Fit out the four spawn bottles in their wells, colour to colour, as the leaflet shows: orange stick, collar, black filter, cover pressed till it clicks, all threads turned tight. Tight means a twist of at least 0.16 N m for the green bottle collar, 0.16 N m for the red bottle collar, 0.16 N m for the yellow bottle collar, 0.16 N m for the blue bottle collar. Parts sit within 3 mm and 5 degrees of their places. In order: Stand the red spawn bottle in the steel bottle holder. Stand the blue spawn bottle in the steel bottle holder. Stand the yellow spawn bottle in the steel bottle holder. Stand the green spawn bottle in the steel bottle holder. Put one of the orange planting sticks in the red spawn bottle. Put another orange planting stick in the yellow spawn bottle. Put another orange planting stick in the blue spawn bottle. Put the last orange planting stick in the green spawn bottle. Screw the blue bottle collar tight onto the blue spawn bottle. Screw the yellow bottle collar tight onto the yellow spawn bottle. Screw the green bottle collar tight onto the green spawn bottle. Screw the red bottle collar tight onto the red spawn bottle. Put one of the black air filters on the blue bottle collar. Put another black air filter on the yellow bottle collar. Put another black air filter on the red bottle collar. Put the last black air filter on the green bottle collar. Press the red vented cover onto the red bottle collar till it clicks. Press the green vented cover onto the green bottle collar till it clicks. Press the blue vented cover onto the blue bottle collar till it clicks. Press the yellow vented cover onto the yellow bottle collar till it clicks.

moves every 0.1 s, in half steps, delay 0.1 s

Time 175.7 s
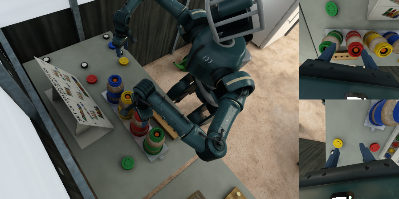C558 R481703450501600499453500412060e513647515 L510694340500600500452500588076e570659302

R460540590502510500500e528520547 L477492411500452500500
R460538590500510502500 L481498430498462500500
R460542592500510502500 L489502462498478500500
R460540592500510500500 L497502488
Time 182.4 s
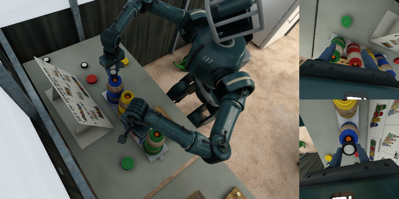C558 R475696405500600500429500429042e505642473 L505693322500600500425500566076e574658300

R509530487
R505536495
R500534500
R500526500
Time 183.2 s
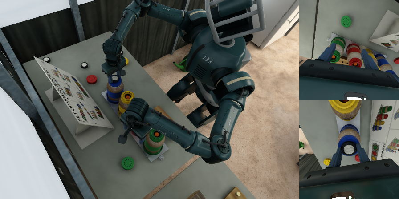C558 R476705403500600500429500429043e504646472 L506693322500600500425500566076e574658300

R500502500500500500511
hold
hold
hold
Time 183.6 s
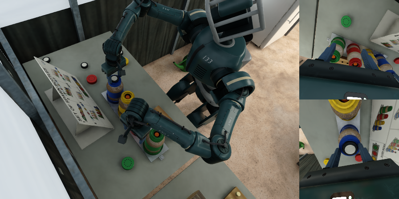C558 R476705403500600500429500429054e504646472 L506693322500600500425500566076e574658300

R500496500
R500476500
R499458504
R499464523
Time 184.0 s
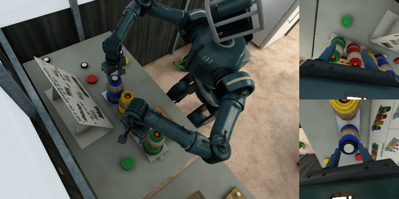C558 R476700403500600500430500429054e504644472 L505693322500600500425500566076e574658300

R497480548500500500506e504484544
R498502577e505490573
R498518597
R498530603
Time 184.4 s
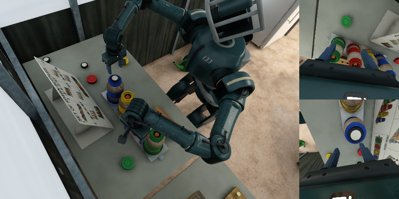C558 R476699415500600500430500429060e505642481 L505693322500600500425500566076e574658300

R497538601
R499544599
R499544599e524520583
R499546599e529518577
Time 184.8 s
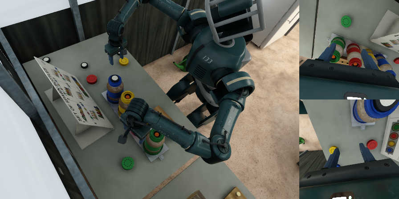C558 R476709440500600500430500429060e509648507 L505693322500600500425500566076e574658300

R498546597
R498550595
R496550596
R496550596
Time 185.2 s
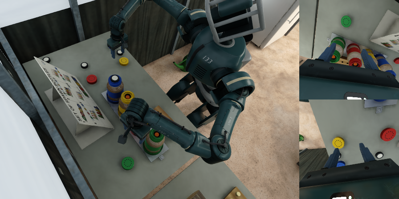C558 R476719459500600500430500429060e515652519 L505693322500600500425500566076e574658300

R498552595
R500552595e543524551
R499550591
R498544577
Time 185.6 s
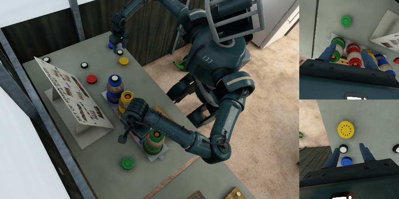C558 R475730480500600500430500429060e524659532 L505693322500600500425500566076e574658300

R498536560
R500520533
hold
R500500500
